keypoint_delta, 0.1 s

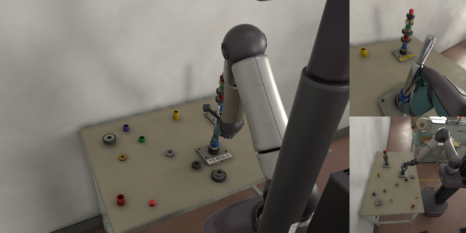R 176 757 944, -33 92 21, 53 0 85, 27, tips 15 18 125, 15 76 126, 6 44 68, -10 41 59, -22 40 54. Camera 1605, 1 57 82, 100 -1 0

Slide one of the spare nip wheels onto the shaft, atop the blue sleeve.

R502499499497499496502499504t500499500i500501500m500500505r500500505l501499503
